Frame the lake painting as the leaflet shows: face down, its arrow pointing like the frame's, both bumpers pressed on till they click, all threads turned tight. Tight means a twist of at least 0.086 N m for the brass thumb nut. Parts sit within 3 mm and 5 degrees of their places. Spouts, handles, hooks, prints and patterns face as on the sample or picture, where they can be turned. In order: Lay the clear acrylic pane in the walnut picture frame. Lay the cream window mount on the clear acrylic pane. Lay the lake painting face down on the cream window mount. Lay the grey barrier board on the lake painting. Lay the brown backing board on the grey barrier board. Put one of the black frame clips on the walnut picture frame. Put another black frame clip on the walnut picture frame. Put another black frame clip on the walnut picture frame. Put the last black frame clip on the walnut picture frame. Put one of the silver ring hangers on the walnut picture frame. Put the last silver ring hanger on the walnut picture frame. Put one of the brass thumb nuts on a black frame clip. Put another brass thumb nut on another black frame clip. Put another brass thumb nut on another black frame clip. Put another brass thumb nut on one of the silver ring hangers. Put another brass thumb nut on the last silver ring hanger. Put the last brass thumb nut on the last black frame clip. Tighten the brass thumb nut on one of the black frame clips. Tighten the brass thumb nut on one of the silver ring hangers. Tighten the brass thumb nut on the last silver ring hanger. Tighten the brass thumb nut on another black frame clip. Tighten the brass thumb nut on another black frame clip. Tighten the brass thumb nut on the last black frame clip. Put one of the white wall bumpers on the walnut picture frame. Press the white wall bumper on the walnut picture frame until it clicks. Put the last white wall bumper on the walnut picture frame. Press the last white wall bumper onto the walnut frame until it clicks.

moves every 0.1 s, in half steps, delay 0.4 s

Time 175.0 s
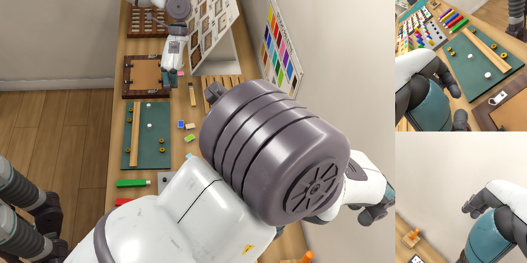C549 R539610311500600500594500533119t521486652i530630654m506630655e444626249 L482729494499600500511500599011t524464634i526420635m509445593e396632560

L494508398497520499500
L495514400496520498500
L498522405496520498500
L501528415497518499500
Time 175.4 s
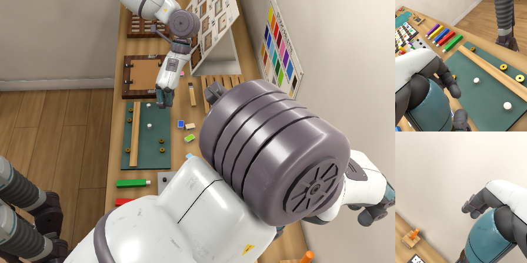C549 R539610311500600500594500533119t521486652i530630654m506630655e444626249 L481728472498600501528499596011t524464634i526420635m509445593e408634553

L504530434497514499500
L505528455497510499500
L501522476497506499500
L498514489
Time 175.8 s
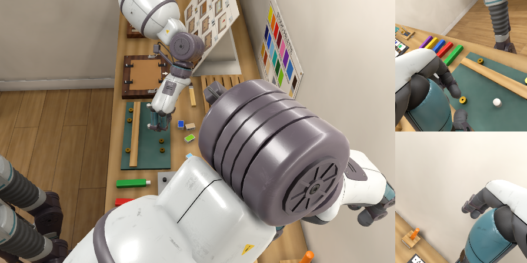C549 R539610311500600500594500533119t521486652i530630654m506630655e444626249 L480733451499600500542501591011t524464634i526420635m509445593e420640544

L500506500
hold
hold
hold
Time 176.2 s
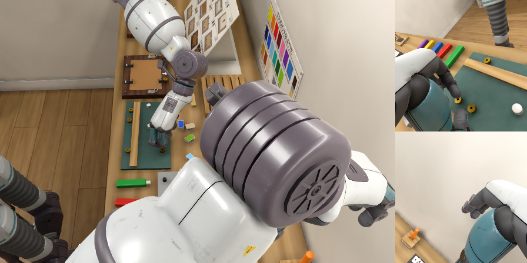C549 R539610311500600500594500533119t521486652i530630654m506630655e444626249 L480737444499600498547502588011t524464634i526420635m509445593e424643539

L497504502
L493512507
L491520508
L493524507
L495524503
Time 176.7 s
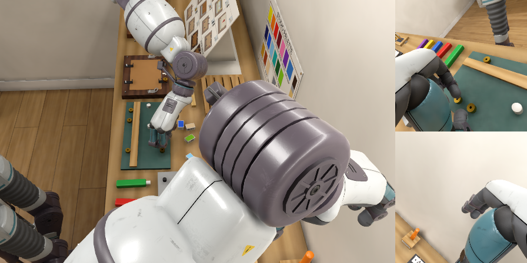C549 R539610311500600500594500533119t521486652i530630654m506630655e444626249 L480738445499600498547502588011t524464634i526420635m509445593e424644539

L498522501
L501516497502502499500
hold
L500504500500500500500
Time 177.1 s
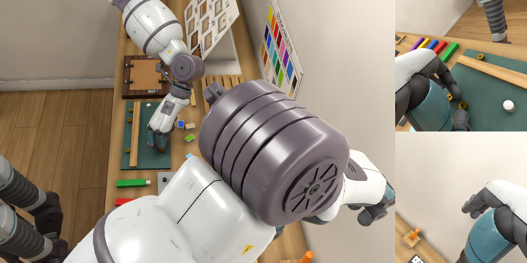C549 R539610311500600500594500533119t521486652i530630654m506630655e444626249 L479743446499600498547502588011t524464634i526420635m509445593e422646539

hold
L501502502t500497500i500503501
Lt500496500i500504501
L500500500
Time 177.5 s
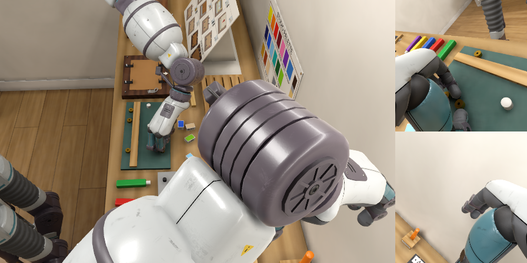C549 R539610311500600500594500533119t521486652i530630654m506630655e444626249 L479744446499600499547502588010t524464633i526420635m509445593e423647539

Lt500497500i500505500
Lt500497500i500505500
L501502502i500505500
Lt500501500i500500499
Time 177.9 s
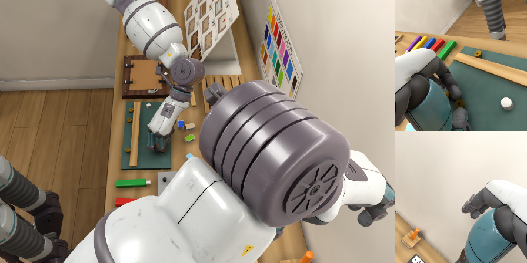C549 R539610311500600500594500533119t521486652i530630654m506630655e444626249 L479744446499600498547502588006t524461633i526424635m509445593e423647539

Lt500499499i500501499m500500498
Lt501498498i501502499m500501496
Lt501497498i501503499
Lt501497499m500500496
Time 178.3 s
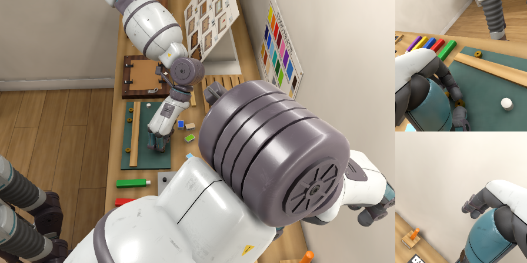C549 R539610311500600500594500533119t521486652i530630654m506630655e444626249 L479744446499600498547502588003t524459634i527427635m509445593e422647539

Li500503499m500500496
Lm500500496
L500502500m500500496
Lm500500496
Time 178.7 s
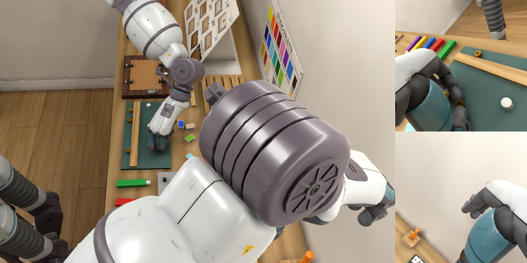C549 R539610311500600500594500533119t521486652i530630654m506630655e444626249 L479744446499600499547502588002t524459632i527427635m509446589e422647539

hold
Lm500499497
L500504500
hold
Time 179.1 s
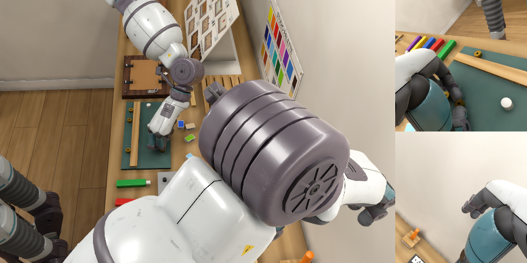C549 R539610311500600500594500533119t521486652i530630654m506630655e444626249 L479744446499600499547502588002t524459633i527428634m509446583e422647539

hold
L500500500
L500496500
L501488502
L502480503
L503474517500496500500
L504472533500494500500
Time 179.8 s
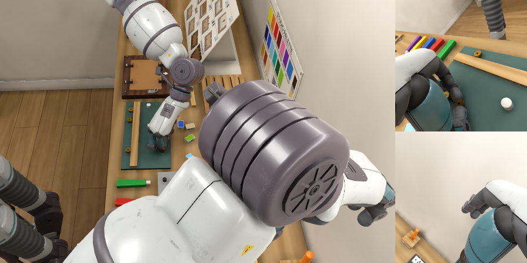C549 R539610311500600500594500533119t521486652i530630654m506630655e444626249 L479744446499600499547502588002t524459633i527428635m509445580e422647539

L507470554500490500500
L510472574500488500500
L510476588500486500500
L508480594500484500500
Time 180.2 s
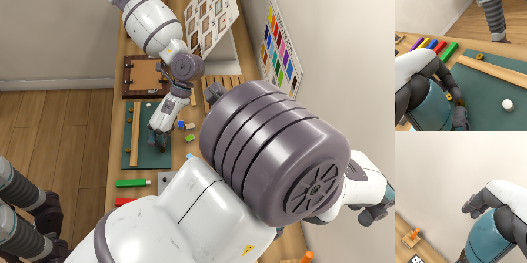C549 R539610310500600500594500533119t521486652i530630654m506630655e444626249 L479740448499600499546501589002t524459633i527428635m509445580e420643542

L505482596500482500500
L500482596500482500500
L496484596500484500500
L493486596500484500500
